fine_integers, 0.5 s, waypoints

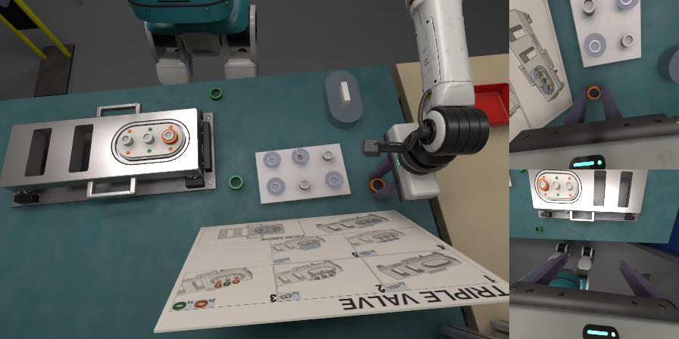R 300 -180 1119, 0 0 -100, 0 -100 0, 128. L 571 478 874, -1 0 -100, -99 -11 1, 32. Base. Camera 751 232 1476, -33 -4 -94, -3 100 -4
29997,-17957,111915,-31412,-2,1,12800,57098,47808,87427,23327,-20960,-66,3195,0,0,0

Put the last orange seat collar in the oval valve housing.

29996,-17959,111915,-31411,-2,1,12800,56961,46470,91169,23328,-20963,-57,2524,-14,-3,1
